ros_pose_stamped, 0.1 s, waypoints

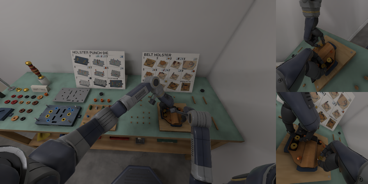R 432 -258 47, 0 1 -100, 94 -35 -1, 4, tips 14 34 123, 16 61 124, 6 43 72, -10 40 64, -21 39 57. L 488 -154 51, 0 1 -100, 23 97 1, 4, tips 16 -34 123, 16 -62 125, 6 -44 70, -10 -40 62, -21 -39 56. Base. Head 3 48. Camera 112 4 640, 67 3 -74, 5 -100 0
right_pose: {position: {x: 0.4324, y: -0.2581, z: 0.0469}, orientation: {x: -0.821, y: -0.571, z: 0.000, w: 0.004}}
right_gripper: {position: 0.0039}
right_thumb: {thumb_x: 0.0138, thumb_y: 0.0335, thumb_z: 0.1234}
right_index: {index_x: 0.0159, index_y: 0.0614, index_z: 0.1244}
right_middle: {middle_x: 0.0063, middle_y: 0.0434, middle_z: 0.0718}
right_ring: {ring_x: -0.0097, ring_y: 0.0399, ring_z: 0.0635}
right_little: {little_x: -0.0208, little_y: 0.0390, little_z: 0.0574}
left_pose: {position: {x: 0.4881, y: -0.1540, z: 0.0512}, orientation: {x: 0.115, y: 0.993, z: 0.003, w: 0.000}}
left_gripper: {position: 0.0035}
left_thumb: {thumb_x: 0.0163, thumb_y: -0.0343, thumb_z: 0.1233}
left_index: {index_x: 0.0159, index_y: -0.0618, index_z: 0.1246}
left_middle: {middle_x: 0.0063, middle_y: -0.0440, middle_z: 0.0698}
left_ring: {ring_x: -0.0095, ring_y: -0.0397, ring_z: 0.0620}
left_little: {little_x: -0.0211, little_y: -0.0392, little_z: 0.0557}
base: {forward: 0.0000, left: 0.0000, turn_left: 0.000}
head: {pan: 0.052, tilt: 0.838}

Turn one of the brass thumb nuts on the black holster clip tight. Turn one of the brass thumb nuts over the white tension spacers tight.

right_pose: {position: {x: 0.4325, y: -0.2591, z: 0.0473}, orientation: {x: -0.874, y: -0.487, z: 0.004, w: 0.004}}
right_gripper: {position: 0.0065}
right_thumb: {thumb_x: 0.0149, thumb_y: 0.0320, thumb_z: 0.1242}
right_index: {index_x: 0.0152, index_y: 0.0628, index_z: 0.1252}
right_middle: {middle_x: 0.0063, middle_y: 0.0435, middle_z: 0.0733}
right_ring: {ring_x: -0.0098, ring_y: 0.0400, ring_z: 0.0649}
right_little: {little_x: -0.0209, little_y: 0.0391, little_z: 0.0588}
left_pose: {position: {x: 0.4882, y: -0.1560, z: 0.0512}, orientation: {x: 0.212, y: 0.977, z: 0.002, w: -0.002}}
left_gripper: {position: 0.0047}
left_thumb: {thumb_x: 0.0154, thumb_y: -0.0327, thumb_z: 0.1232}
left_index: {index_x: 0.0159, index_y: -0.0608, index_z: 0.1246}
left_middle: {middle_x: 0.0063, middle_y: -0.0440, middle_z: 0.0707}
left_ring: {ring_x: -0.0096, ring_y: -0.0398, ring_z: 0.0630}
left_little: {little_x: -0.0208, little_y: -0.0392, little_z: 0.0569}
base: {forward: -0.0004, left: 0.0008, turn_left: 0.001}
head: {pan: 0.054, tilt: 0.838}
